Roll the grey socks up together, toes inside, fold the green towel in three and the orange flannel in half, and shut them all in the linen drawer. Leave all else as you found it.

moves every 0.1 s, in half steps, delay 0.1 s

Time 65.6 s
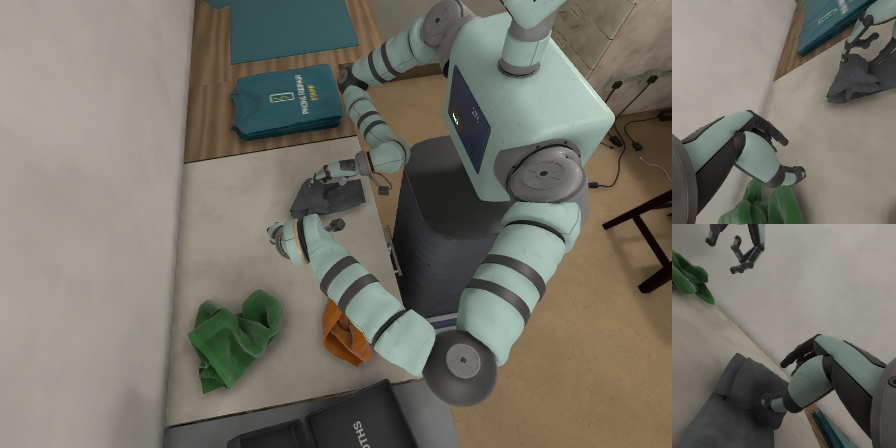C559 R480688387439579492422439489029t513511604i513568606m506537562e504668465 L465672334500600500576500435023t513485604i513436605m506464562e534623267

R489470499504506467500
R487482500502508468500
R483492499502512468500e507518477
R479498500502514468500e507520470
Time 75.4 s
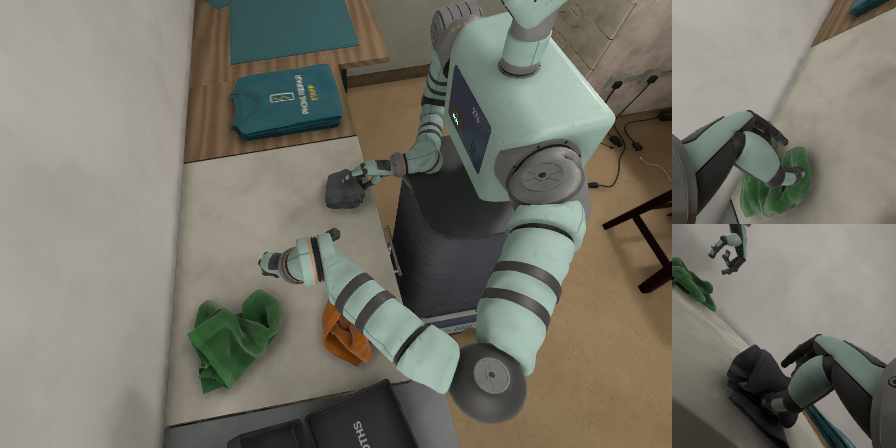C559 R501693393428568490432427491030t512510604i512569606m505536562e568693471 L463673318497600502596504472023t513485604i513436605m506464562e541621262

R503494501 L493500452499464503500
R501494502 L494500454499462504500
L496500453499462504500
R501494502 L495500451499462503500
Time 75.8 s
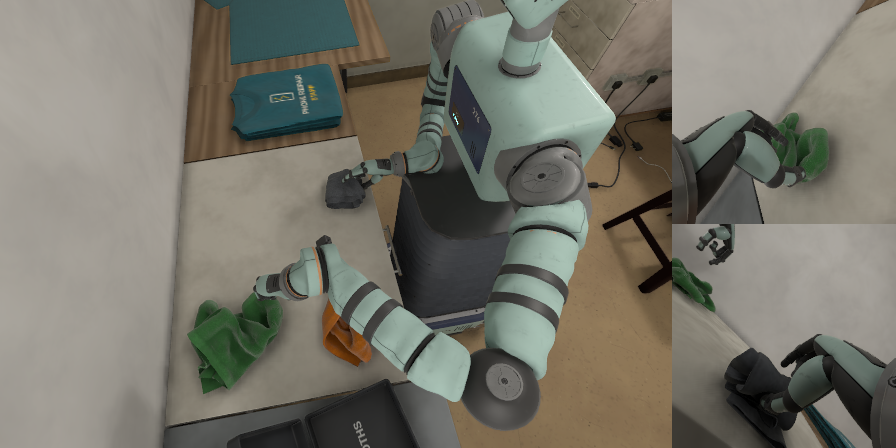C559 R501693393428568490432427491030t512510605i513569606m505536562e568693471 L461674307494600500600506500023t513485604i513436605m506464562e544621260

L494498456499466503500
R503496501 L496498461499470503500
R503496501 L497500471499476503500
L498500482499484503500
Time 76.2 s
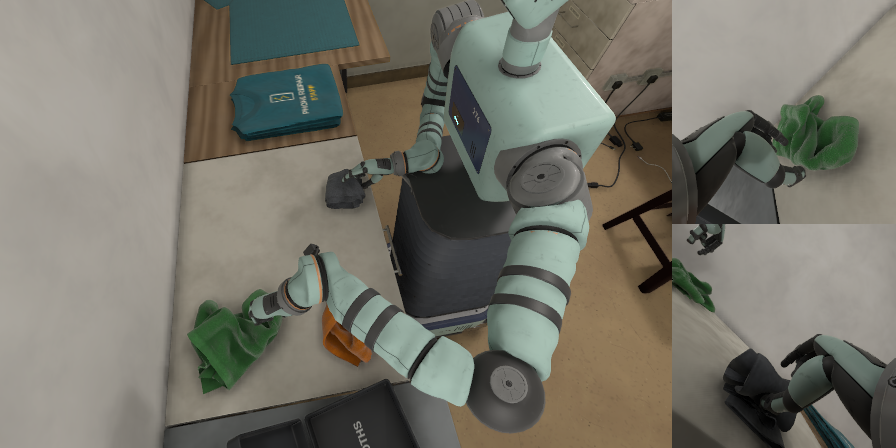C559 R501692393428568490432427491030t512510605i513569606m505536562e568693471 L459674297492600498596508525023t513485604i513436605m506464562e545621260

R501492502 L501498491498492501500
R501484502
R501474502501500497500 L501496502500500500500
R501462502501500496500
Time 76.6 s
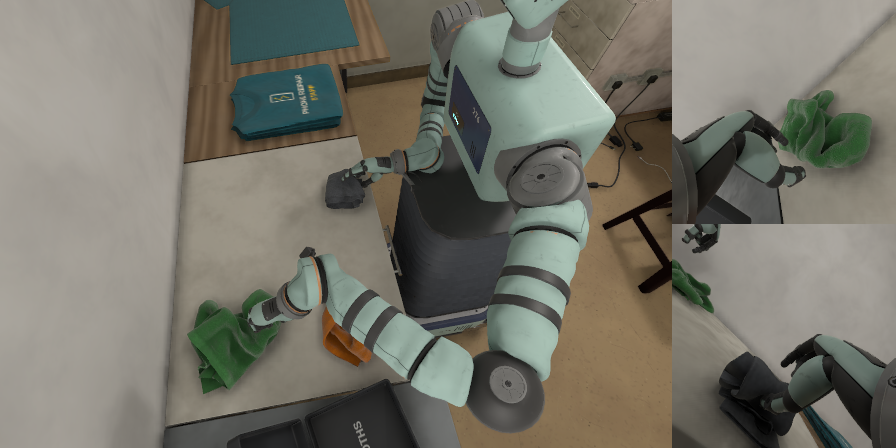C559 R501690393428569490432427490030t512510605i513569606m505536562e568693471 L459675295492600497595509530023t513485604i513436605m506464562e545622260

R492452502499498492500
R480446502501496489500
R466450500502494487500
R458458499503492484500
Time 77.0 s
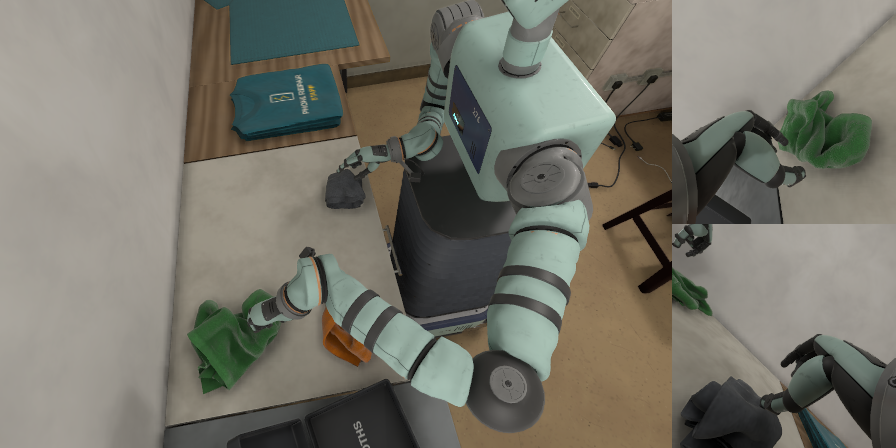C559 R498680393434574489427433488030t512510605i513569606m505536562e567694466 L459675295492600498595509530023t513485604i513436605m506464562e545622260

R453462496503490484500e552512393
R438464503505488482500e567508347
R423462508505488477500e459502383
R422464504505486477500e380498439
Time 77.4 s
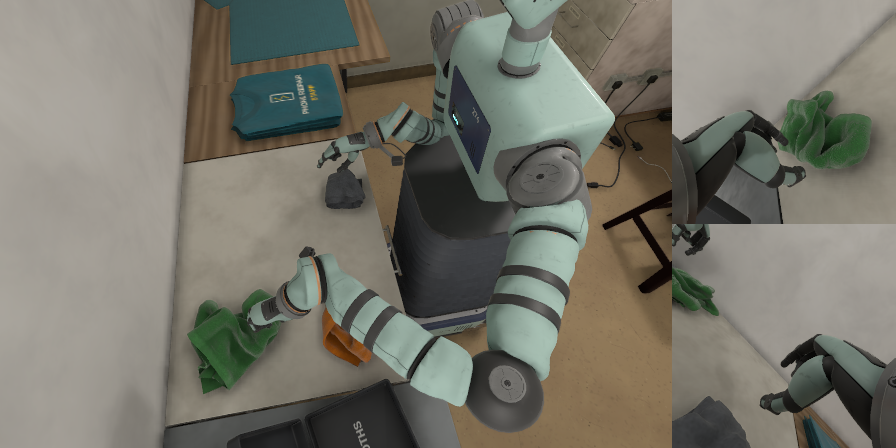C559 R486673392446583487419445480030t512510605i513569606m505536562e572697444 L459675295492600498595509530023t513485604i513436605m506464562e545622260

R428468504504486480500e374490467
R447474504504490486500e405486478
R467480502503494491500e439486486
R487488500e468492493
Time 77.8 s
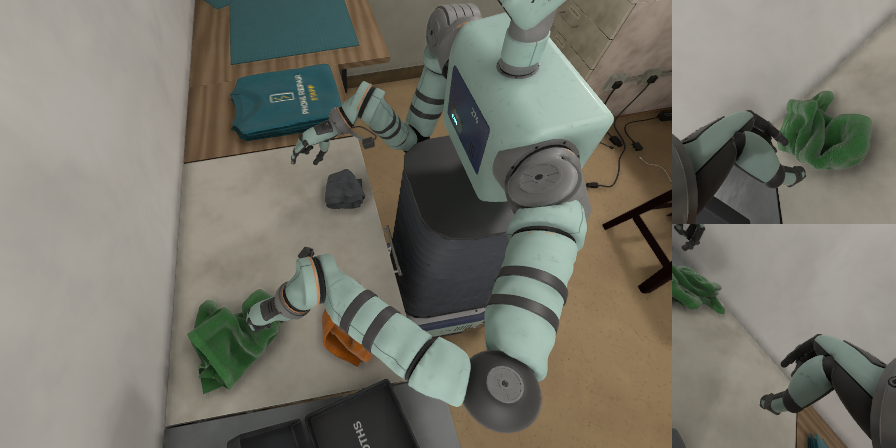C559 R472667393459590486415457470030t512510605i513569606m505536562e548695434 L458675295492600497595509530023t513485604i513436605m506464562e545622260

hold
R503496501500500500500
hold
hold
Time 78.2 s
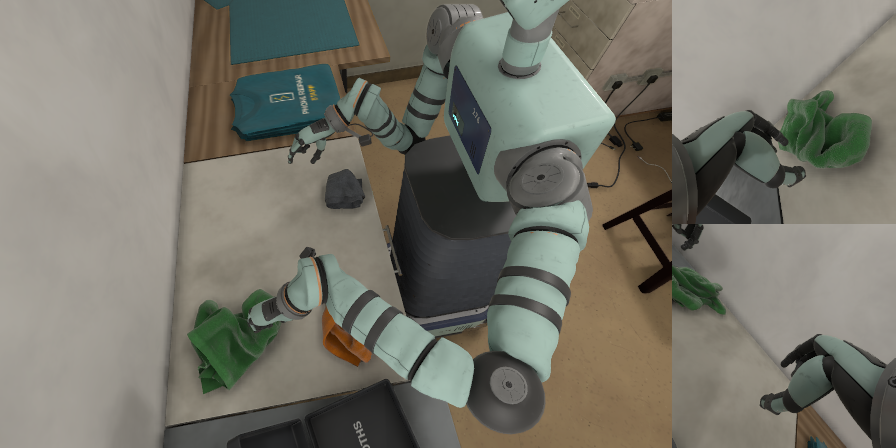C559 R471666392461591486415458469030t512510605i513569606m505536562e544694433 L459675295492600498595509530023t513485604i513436605m506464562e545622260

R501500504
hold
hold
hold
R492500494499496503500e486498515 L501498504500504500500t500499500
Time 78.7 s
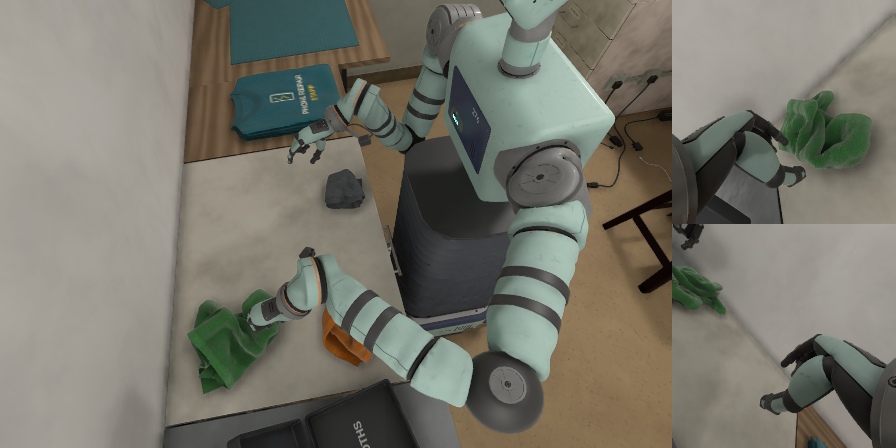C559 R471667392461591486415458469030t512510605i513569606m505536562e544694433 L459675295492600498595509530023t513485604i513436605m506464562e545622260

R483502486499492503500e472496530 L498498507499510498500t500495500i500504500m500500499
R469506474499488504500e451490549 L495500512499518498500t500498500i500502500m499500500
R454512462497482505500e429480569 L494502514501526497500t500497500i500503500
R443518453496478508500e415468577 L490502516501532496500t500501500i500500501m500500501
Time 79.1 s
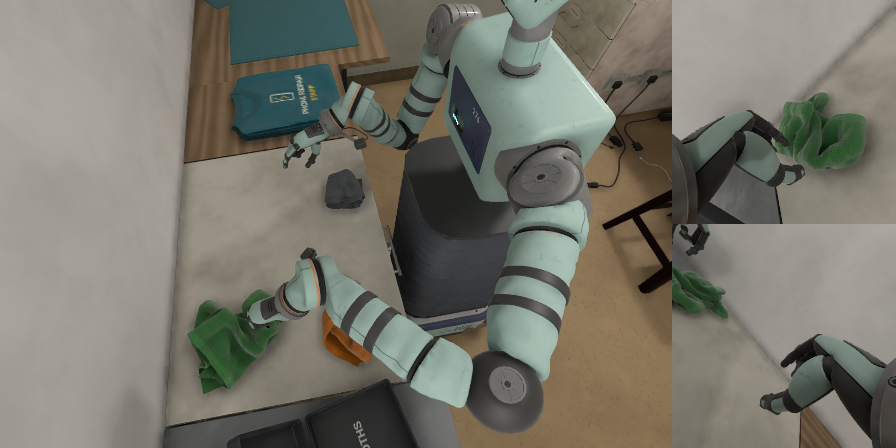C559 R466668389460590483417456465030t512510605i513569606m505536562e538693440 L458675296493600498597508523019t513482604i513439605m505464562e545622260

R436520445494474508500e422464558 L489502518500536494500i500499500
R437524440497472509500e438466528 L490504520500538494500
R442526437500474513500e451470509 L492502519501538496500
R449532432501476516500e455472497 L491502518501538496500
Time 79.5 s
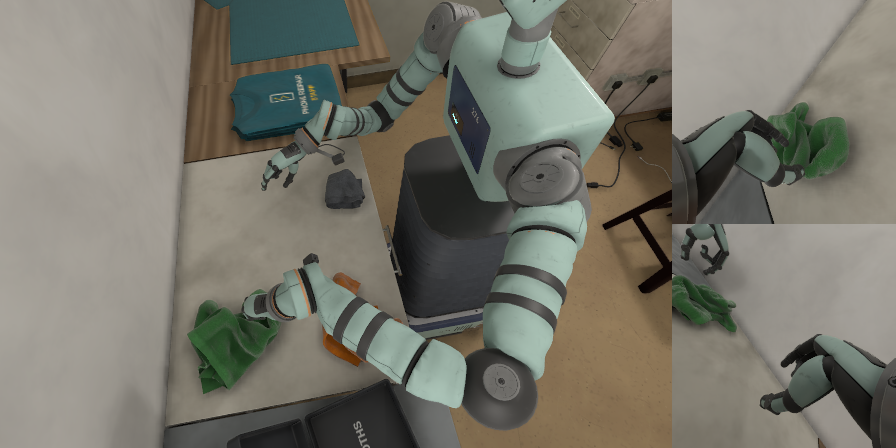C559 R453673376459587474427451451030t512510605i513569606m505536562e522686451 L456677300497600500600503496019t513483604i513438605m505464563e544622261

R455536430502476518500e459472490 L490502520499538496500i500501500
R455538430502476518500e462472480 L490502520499538496500
R457538432502478520500e462470472 L490504520498540494500
R464534438500480519500e465472469 L490504520496540495500
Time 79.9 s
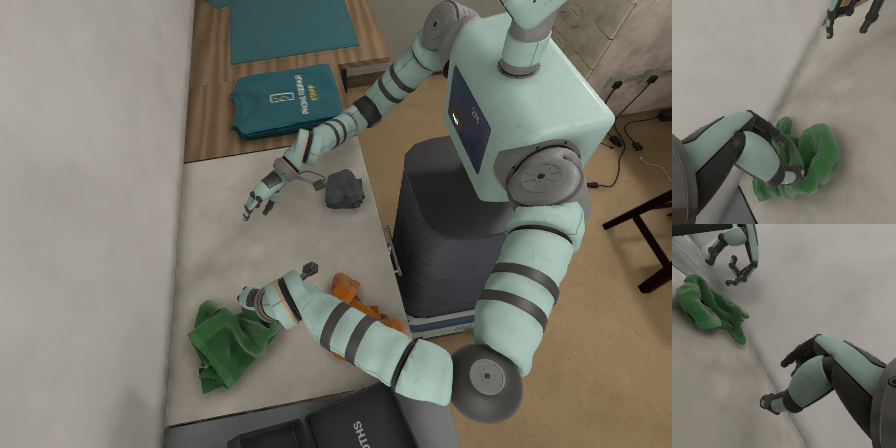C559 R441681360453583469444445439030t512510605i513569606m505536562e512680448 L453678304500600500595500467020t513483604i513438605m505464563e540623263

R468528447499482515500 L490504522496538495500
R480520462499488511500 L490504522497538497500
R488512476500492506500 L490502520497538497500
R496504489 L493502519495534497500
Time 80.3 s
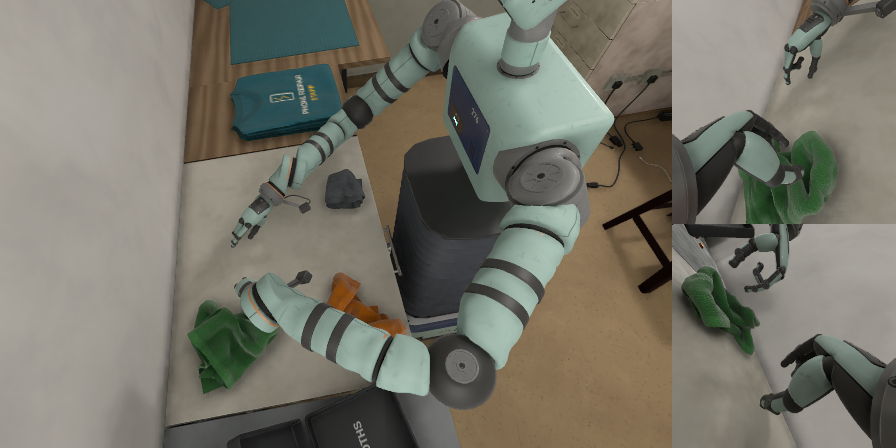C559 R434688348448577463458439432030t512510605i513569606m505536562e506675442 L451680308504600498581495441019t513483604i513439605m505464563e534626267

L495502516495528497500
L495500512497520499500
L499498509499514498500
hold
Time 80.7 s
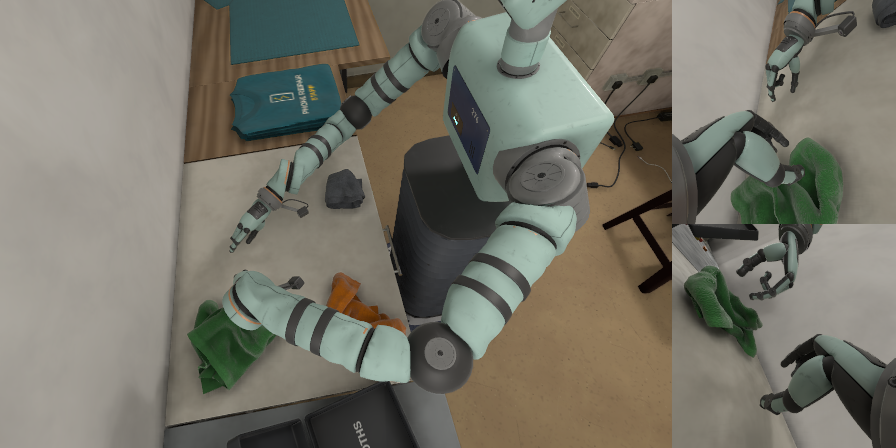C559 R433689347448577462460439432030t512510605i513569606m505536562e505674441 L449681311505600494566492425019t513483604i513439605m505464563e529629271

hold
hold
L501496502
L501498502498500501500t500498500i500502500
L499502504496502499500i500503500m500500499
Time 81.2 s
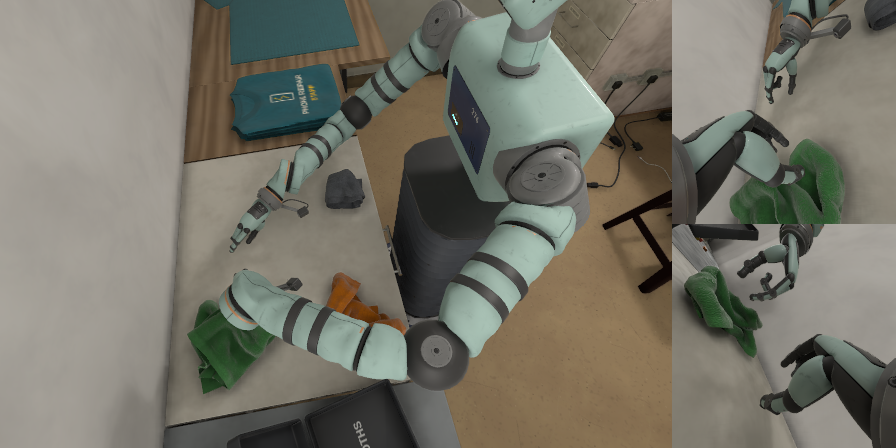C559 R433689347448577462460439432030t512510605i513569606m505536562e505674441 L449681311506600494563492423019t513483604i513439605m505464563e528629272

L497508509494504495500t500493499i500507499m500500498
L490518516489506493500t500499500i500501500m500499500
L485528519484510490500t500495499i500505499m500500499
L484538522481512487500t500502501i500497501m500500501
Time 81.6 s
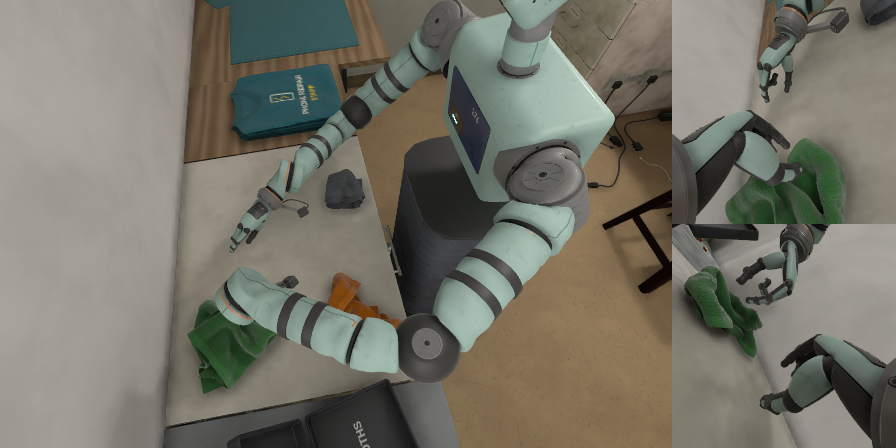C559 R433689347448577462460439432030t512510605i513569606m505536562e505674441 L447684313509599489561486422013t513479604i513443605m506464561e525630275

L483540524481512485500
L486540521482510489500
L492536515487508493500
L497530509493504498500
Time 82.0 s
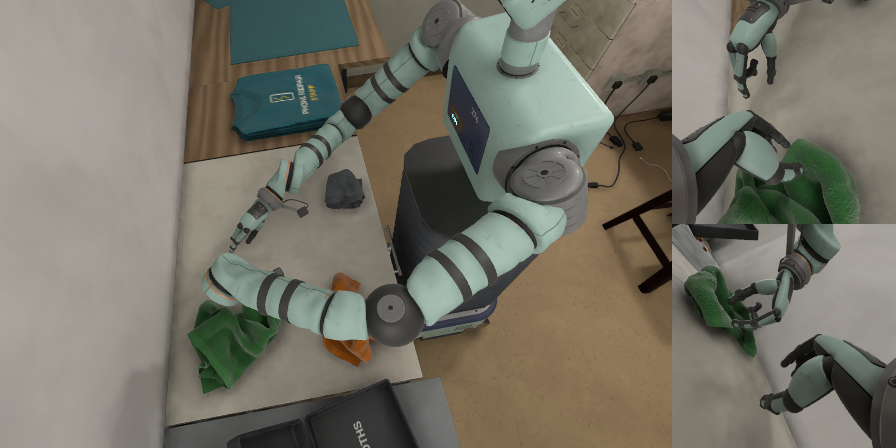C559 R433689347448577462460439432030t512510605i513569606m505536562e505674441 L443693316517595475551469420016t513481605i513441606m506464562e515633288

L501522504496502499500
L503514501
L503508501
hold
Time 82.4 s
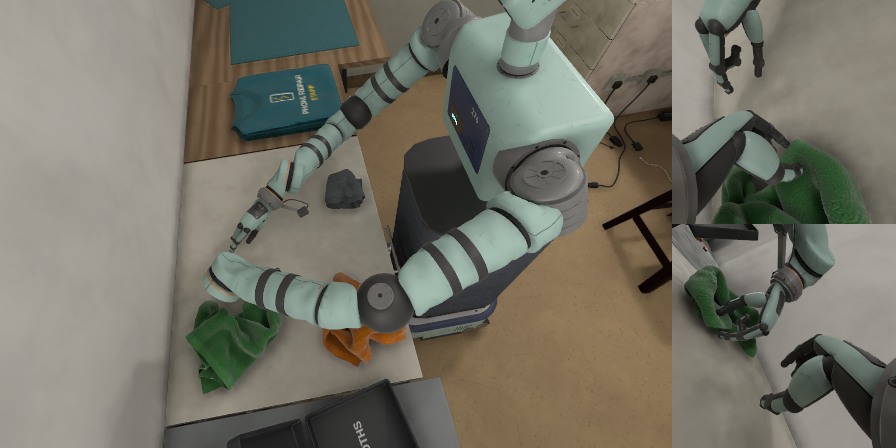C559 R433689347448577462460439432030t512510605i513569606m505536562e505674441 L443699317518594471549466420016t513481605i513441606m506464562e513635292

L503498501
Lt500499500i500501500
hold
Li500502500
L504496501t500494499i500506499
L504498499t500497500i500503500
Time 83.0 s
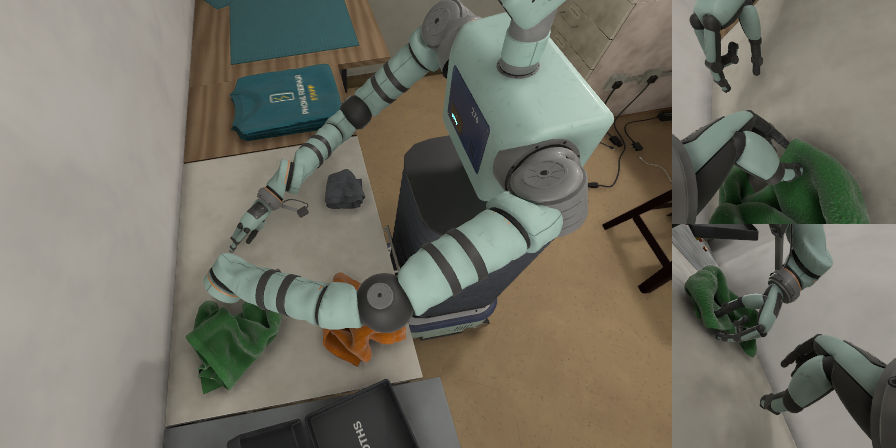C559 R433689347448577462460439432030t512510605i513569606m505536562e505674441 L443700317518594471549466420015t513480605i513441606m506464562e513636292

L504498499i500503499
L506496498t500494498i500507498m500500499
L506496498t501488497i502512497m500500497
L505496496t501487496i502512496
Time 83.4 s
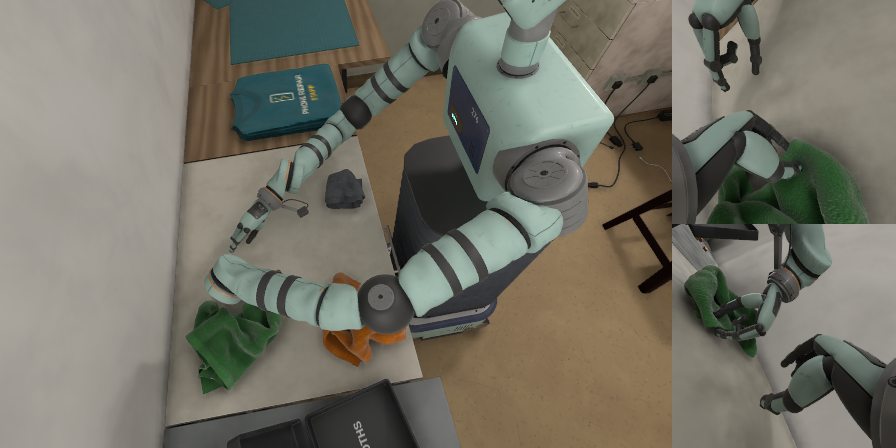C559 R433689347448577462460439432030t512510605i513569606m505536562e505674441 L443700317518594471549466420009t513477604i513446605m506464562e514636292

Lm500500497
L504498499t500494498i500505498m500500497
L506498498
Lm500500497
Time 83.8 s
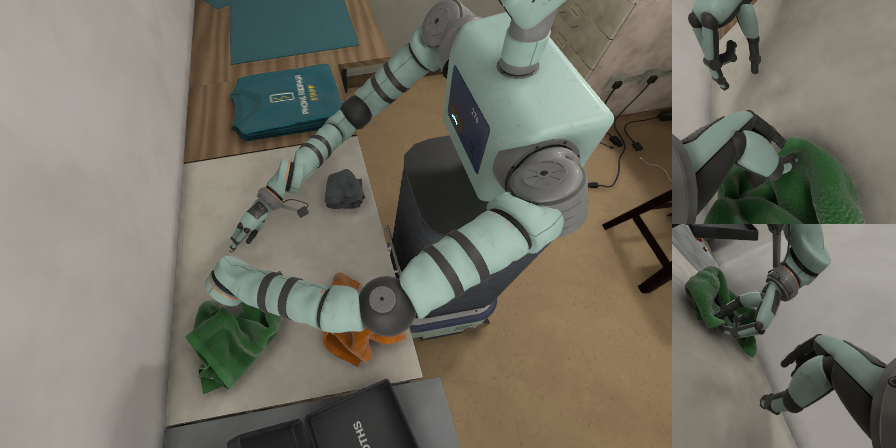C559 R433689347448577462460439432030t512510605i513569606m505536562e505674441 L444700316518594471549466420000t514468602i514454603m506464558e514636291

Lt500494498i501506498
Lm500500497
hold
Lt500493498i501507498m500500498
L502496499m500499498
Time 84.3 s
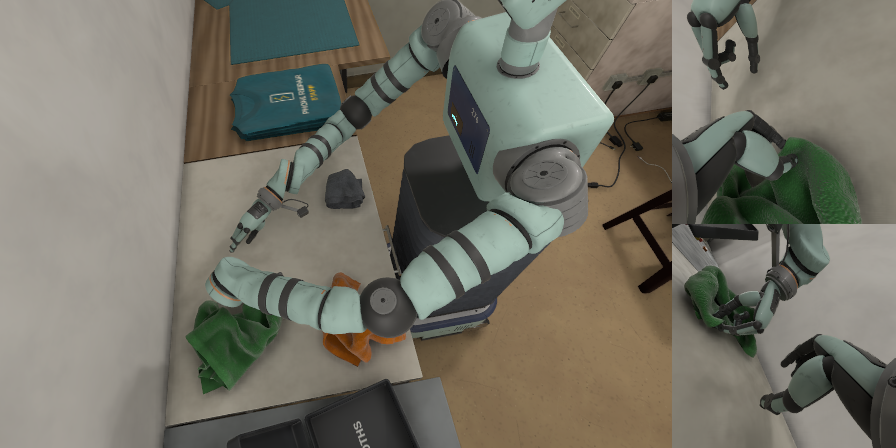C559 R433689347448577462460439432030t512510605i513569606m505536562e505674441 L444700316518594471549466420000t514468602i514454603m506463554e514636291

hold
Lt500492498i501508498
hold
Li501508497
Lt501490497i502509497
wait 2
L504496501t500489496i501510496
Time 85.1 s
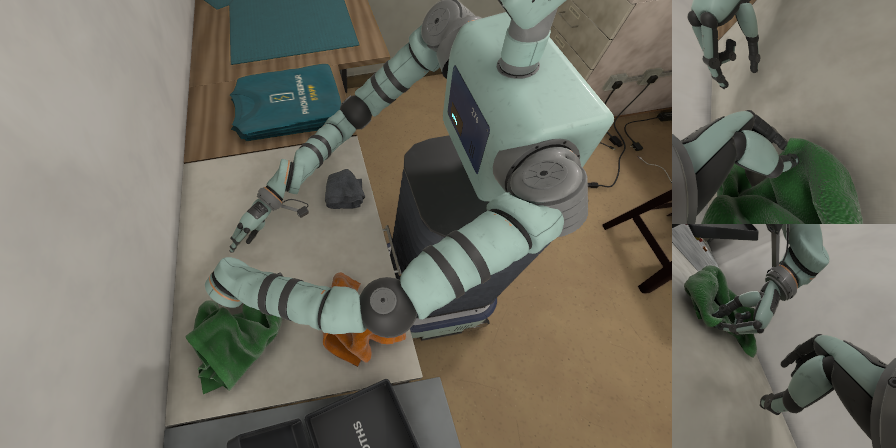C559 R433689347448577462460439432030t512510605i513569606m505536562e505674441 L444700315518594471549466420000t514468603i515455604m506462553e514636291

hold
hold
hold
L504488501503500501500
L504476501506500505500
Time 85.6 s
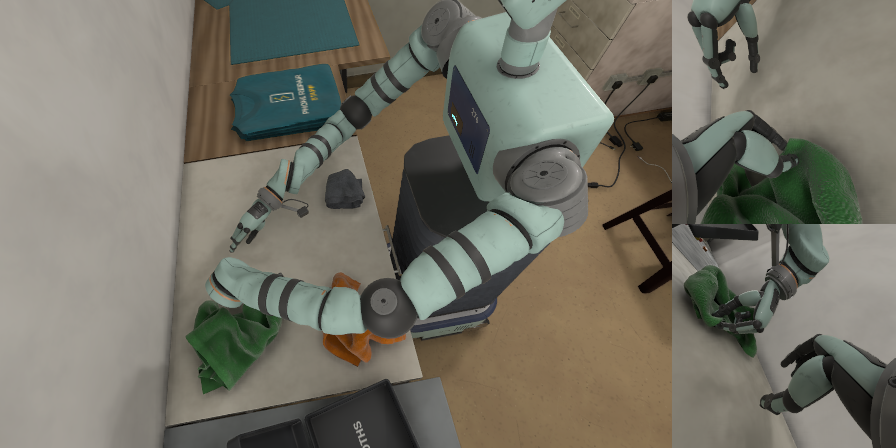C559 R433689347448577462460439432030t512510605i513569606m505536562e505674441 L444700315518594471549466420000t513468603i514455604m506462553e515636290

L504460499508500506500
L503444497513500508500e510474474
L505432496516500510500e516472470
L505424494518500511500
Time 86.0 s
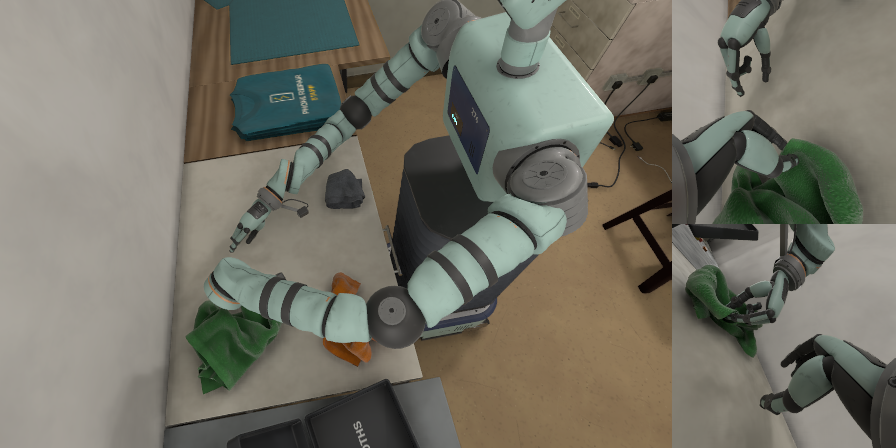C559 R433689347448577462460439432030t512510605i513569606m505536562e505674441 L444692315514596477550473418000t513468603i514455604m506462553e517632285

L503430495518500509500
L503440497515500508500
L502456499511500507500
L503470501508500504500
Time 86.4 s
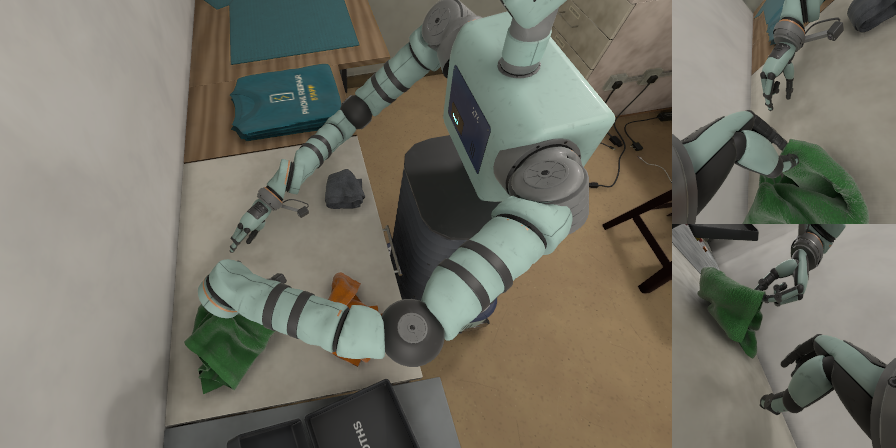C559 R433689347448577462460439432030t512510605i513569606m505536562e506673441 L444678314506599489552488415000t513468603i514455604m506462553e522628279

L503484501
hold
hold
hold
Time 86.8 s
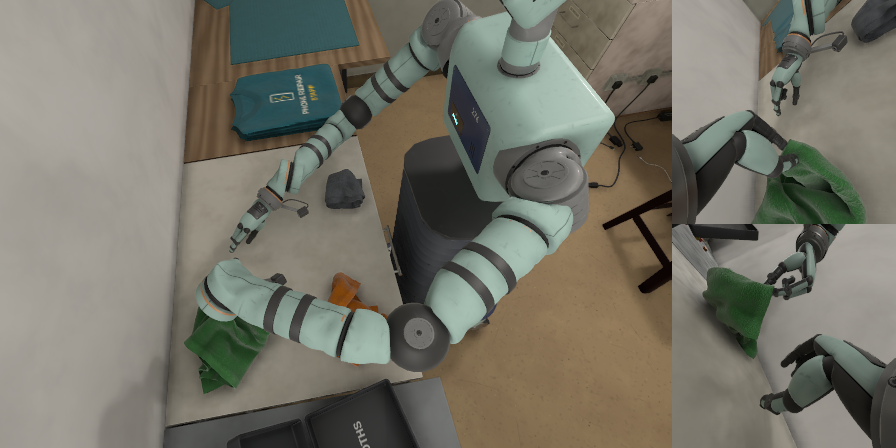C559 R433689347448577462460439432030t512510605i513569606m505536562e506673441 L444675314505600493552491415000t513468603i514455604m506462553e522627277

L503496501
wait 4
R501488510499500498500 L502486506501500502500
R501478523498498494500 L501474510503500503500
R503466537499498490500 L502458518506500505500
R502456552501498483500 L500442525508500506500
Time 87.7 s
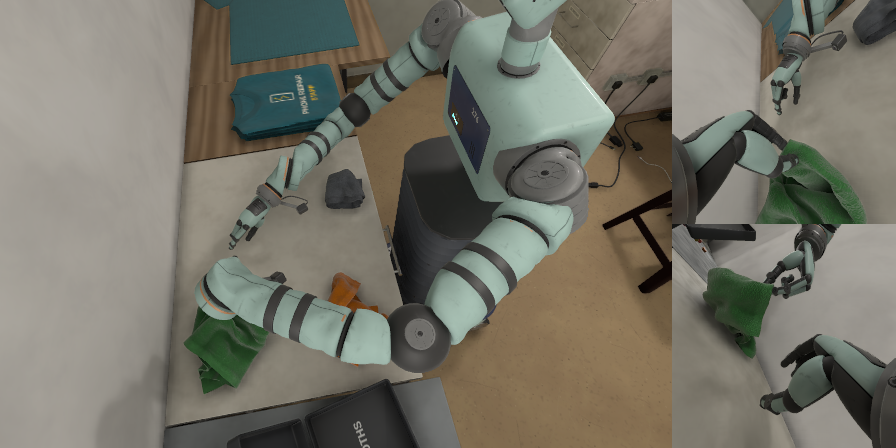C559 R433687349450578461459439432030t512510605i513569606m505536562e504672443 L444672315504600494552493415000t513468603i514455604m506462553e523626277

R502444565500498479500 L499426530513502507500
R502436573498498475500 L500416532513502507500
R501434577498498473500 L500414532513500508500
R501434577498498473500 L498414534513500508500
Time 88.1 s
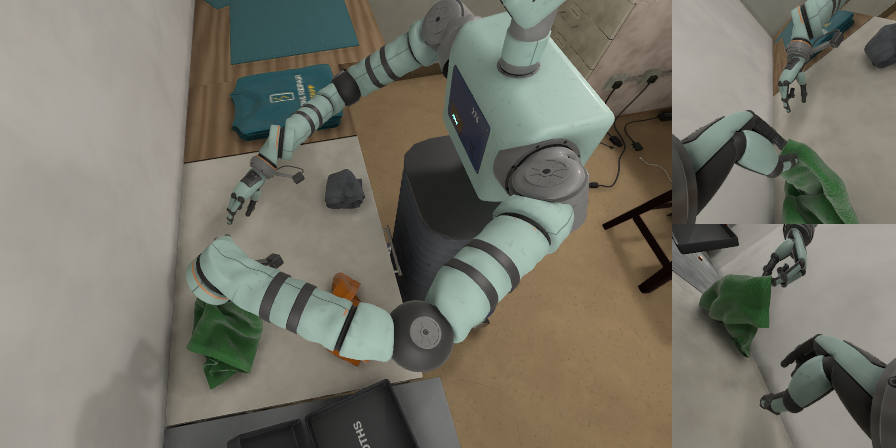C559 R433676362463584461451446431030t512510605i513569606m505536562e498664458 L443657321499600502552502414000t513468603i514455604m506462553e523622277

R503434575495500472500 L498414534515502508500e490468509
R502432573495500472500t500501500i500499500 L498412534515502508500
R502432566495500472500t500505500i500498500 L498412534513500508500
R501432563495502472500t500501500i500500499 L499412538513500508500
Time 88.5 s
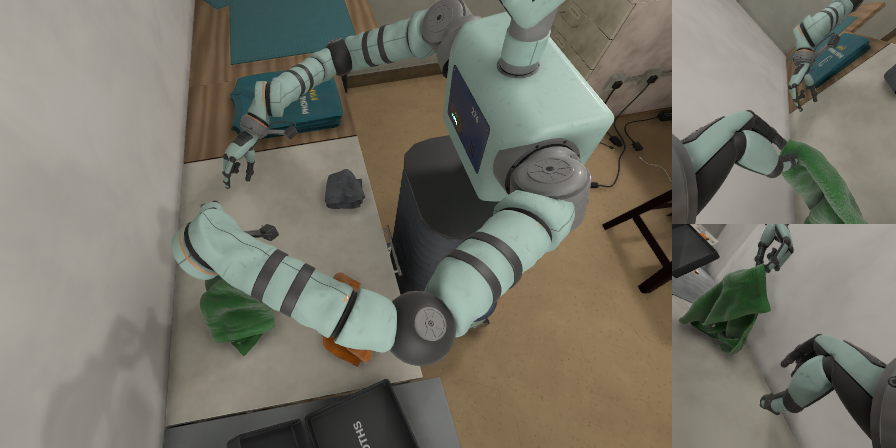C559 R434663378481589458441455432030t512510605i513569606m505536562e495650473 L442639328493599513550515415000t513468603i514455604m506462553e522615278

R504430558495504472500 L500414540513502507500
R505428555495504472500t500498500i500501500 L498412540513502507500
R504430553495504472500 L499412542513500508500
R506430551493504473500 L501412542513500508500
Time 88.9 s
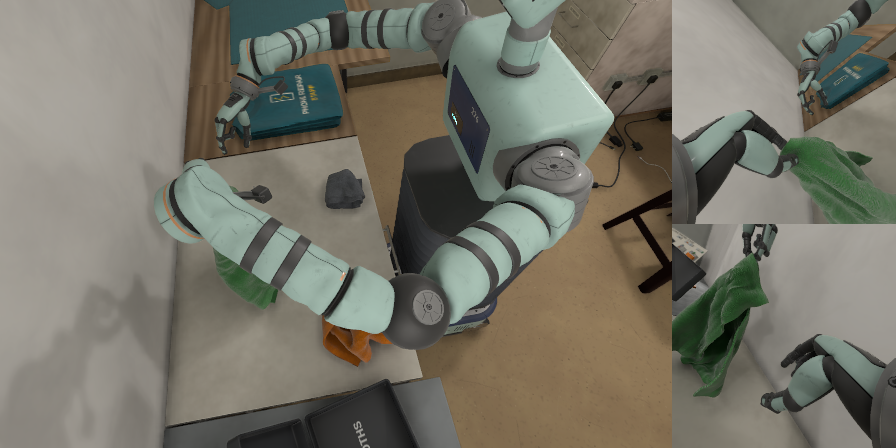C559 R435648391498590455431467435028t512511605i513568605m505536562e495637482 L441620337488597522549525416000t513468603i514455604m506462553e519608281

R507430548493504473500i500499500 L501412542513502508500
R505432549493506473500 L500414540513502508500
R506438544492506475500 L499422536513500507500
R505448536493506479500 L499434530510500505500e492470528
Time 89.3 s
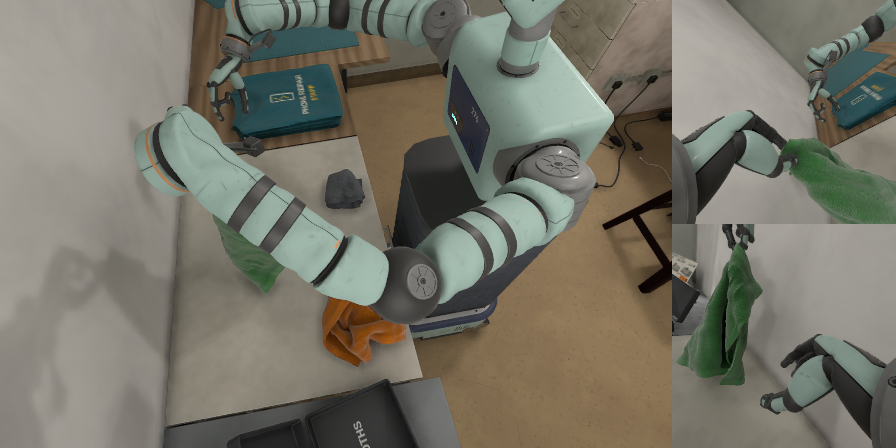C559 R436633402515586451423479440029t512511605i513568606m505536562e496627487 L440601347482593531546536419000t513468603i514455604m506462553e516601287

R504462526495504485500 L503452522508500504500
R503476516497502490500 L504468511503500503500
R502486506499502496500 L501482504503500503500
hold
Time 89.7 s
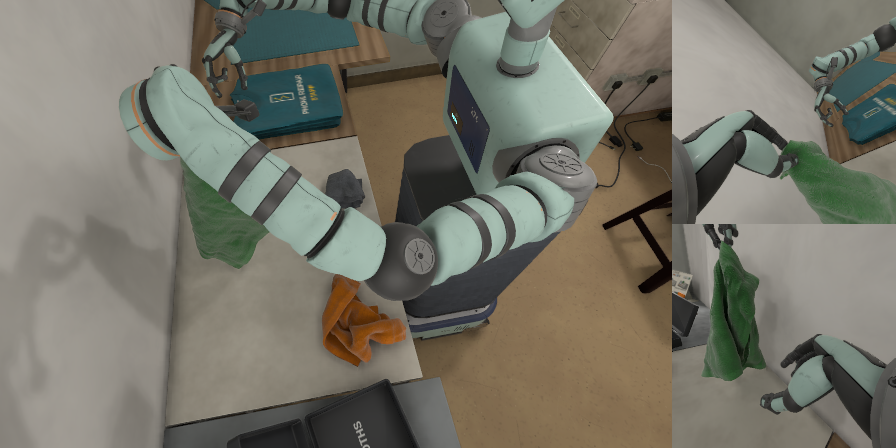C559 R437625409524581447419486443029t512511605i513568606m505536562e497622489 L439590352480591536545541421000t513468603i514455604m506462553e515596292

L504498499
hold
hold
hold
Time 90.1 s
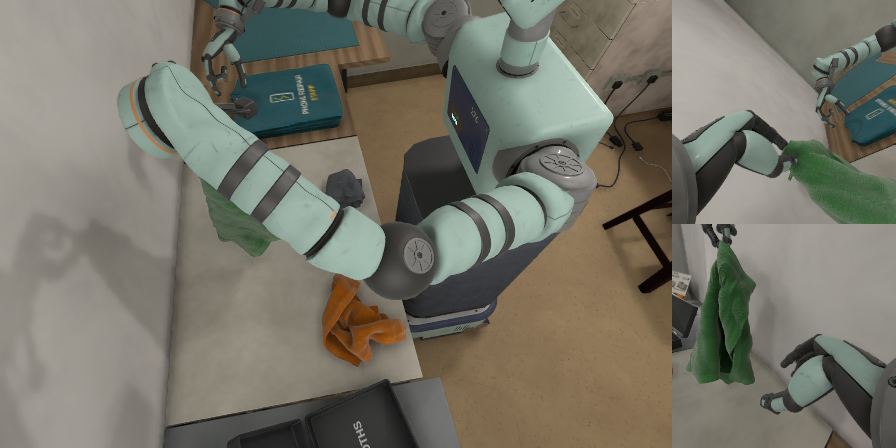C559 R437625409524581446419487443029t512511605i513568606m505536562e497622489 L439589353479590537545543421000t513468603i514455604m506462553e515596292

R506496498 L504498499
R505496496 L505498496
hold
hold
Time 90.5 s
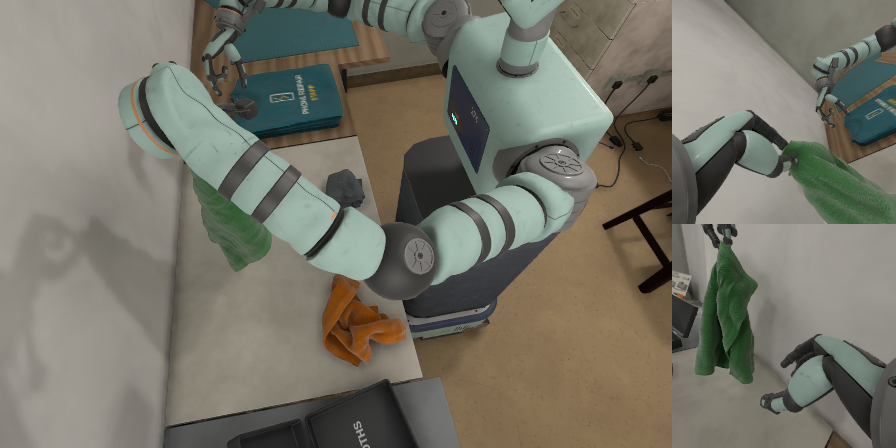C559 R437625408524581446419486443029t512511605i513568606m505536562e497622489 L439590352479590537545543421000t513468603i514455604m506462553e515596291

hold
hold
hold
hold
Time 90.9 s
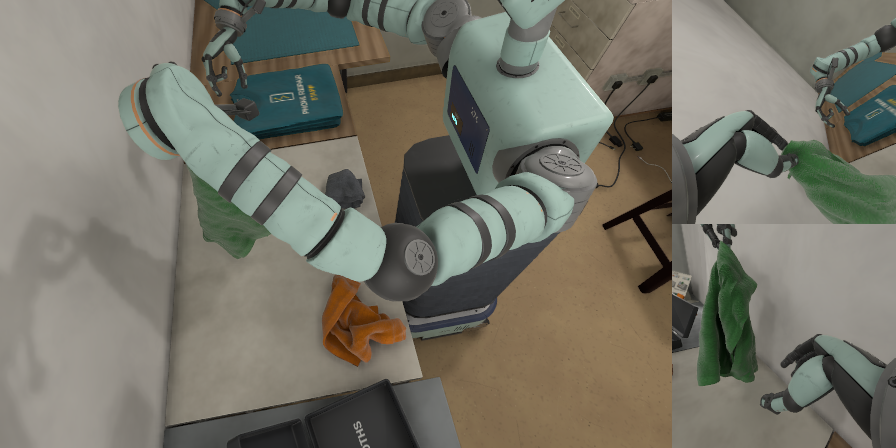C559 R437625408524581446419486443029t512511605i513568606m505536562e497622489 L439590352479590537545543421000t513468603i514455604m506462553e515596291

hold
hold
hold
hold
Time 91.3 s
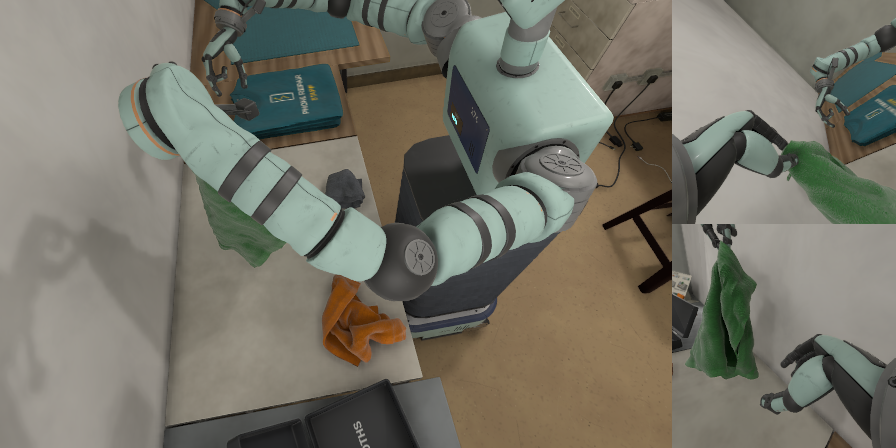C559 R437625408524581446419486443029t512511605i513568606m505536562e497622489 L439590352479590537545543421000t513468603i514455604m506462553e515596291

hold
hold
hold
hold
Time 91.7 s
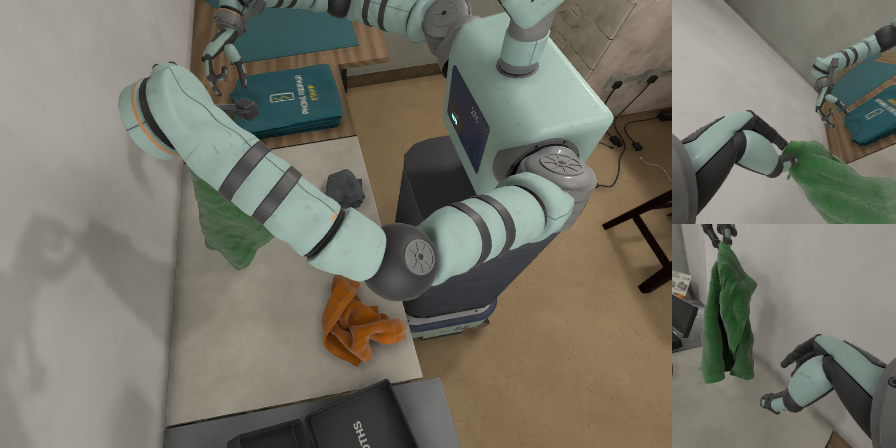C559 R437625408524581446419486443029t512511605i513568606m505536562e497622489 L439590352479590537545543421000t513468603i514455604m506462553e515596291

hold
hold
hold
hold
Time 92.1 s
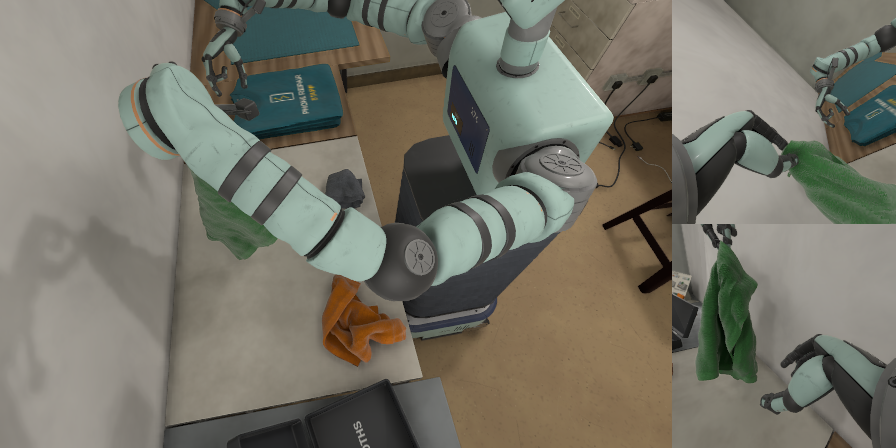C559 R437625408524581446419486443029t512511605i513568606m505536562e497622489 L439590352479590537545543421000t513468603i514455604m506462553e515596291

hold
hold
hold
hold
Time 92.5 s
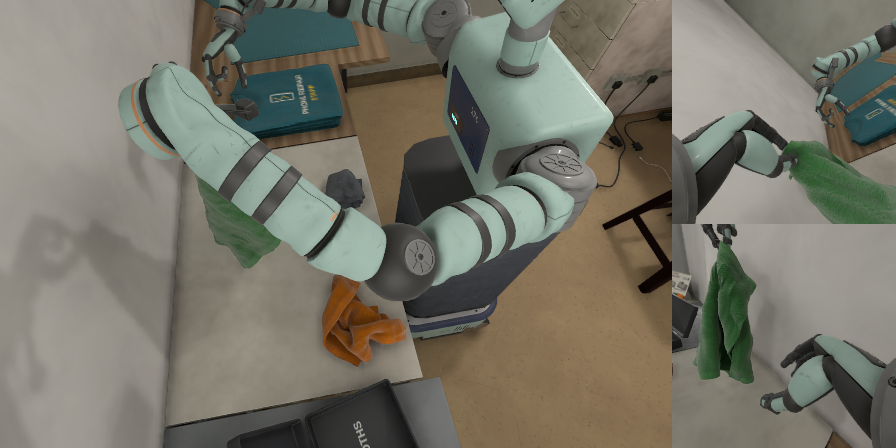C559 R437625408524581446419486443029t512511605i513568606m505536562e497622489 L439590352479590537545543421000t513468603i514455604m506462553e515596291

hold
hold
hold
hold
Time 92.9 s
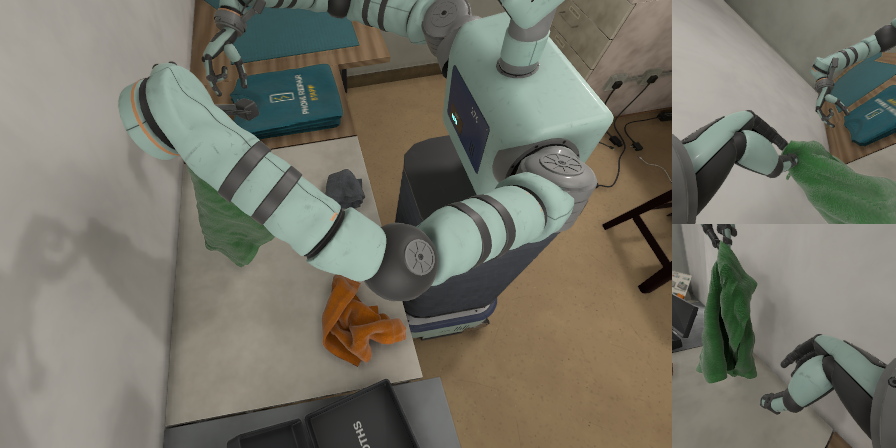C559 R437625408524581446419486443029t512511605i513568606m505536562e497622489 L439590352479590537545543421000t513468603i514455604m506462553e515596291

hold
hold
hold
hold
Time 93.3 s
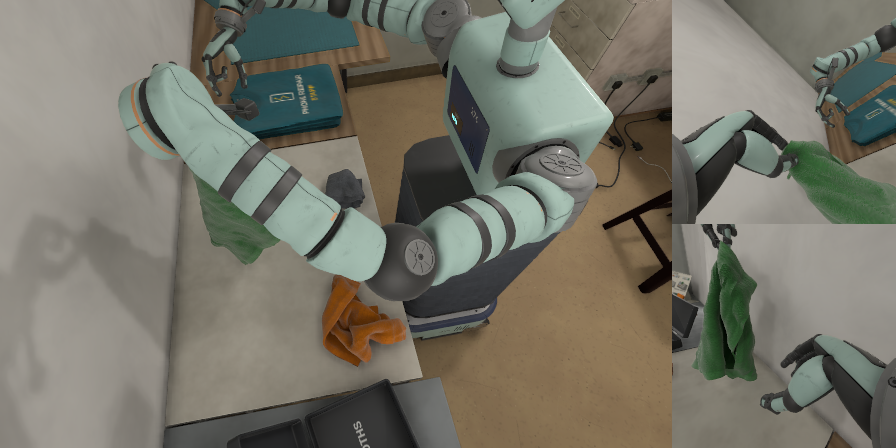C559 R437625408524581446419486443029t512511605i513568606m505536562e497622489 L439590352479590537545543421000t513468603i514455604m506462553e515596291

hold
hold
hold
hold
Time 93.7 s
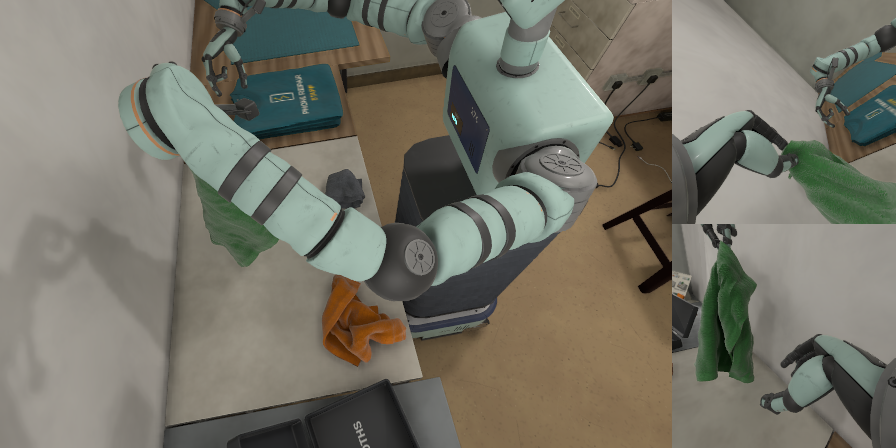C559 R437625408524581446419486443029t512511605i513568606m505536562e497622489 L439590352479590537545543421000t513468603i514455604m506462553e515596291

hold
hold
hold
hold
